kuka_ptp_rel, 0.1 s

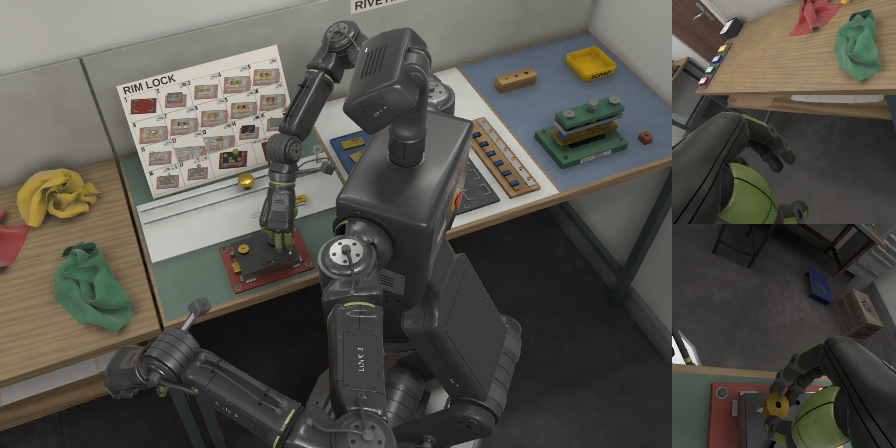R joints 86 37 -113 120 92 -36 -29, 299 -28 899, 1 0 -100, -25 97 0, 16, tips 15 30 124, 24 62 125, 5 60 125, -10 43 56, -22 41 51. L joints 87 118 -74 123 95 -64 6, 299 484 1101, 0 -1 -100, -100 0 0, 36, tips 15 -21 125, 24 -72 126, 6 -72 126, -10 -40 66, -22 -39 60. Torso joints 469. Base. Camera -233 861 2169, 27 -59 -76, -92 -39 -2

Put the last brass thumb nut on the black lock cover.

R: PTP_REL {A1 -0.10, A2 0.12, A3 -0.10, A4 0.12, A5 -0.25, A6 0.08, A7 0.07}
R: GRIP(1.7)
R: SET_thumb({thumb_x 0.0, thumb_y -2.0, thumb_z 1.0})
R: SET_index({index_x 0.0, index_y 1.0, index_z 0.9})
R: SET_middle({middle_x 0.0, middle_y 1.0, middle_z 1.0})
L: GRIP(36.5)
